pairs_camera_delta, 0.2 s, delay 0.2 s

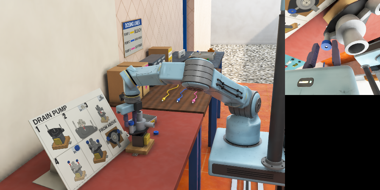R -38 112 1276, 4 95 30, 71 -24 67, 36. Base. Camera 643, -5 -95 -30

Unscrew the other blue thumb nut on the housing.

position x=-2 y=+1 z=-2 rotation rx=+0.0 ry=-0.1 rz=+0.0 grip=-36 | base forward=+0 left=+0 turn_left=+0.0
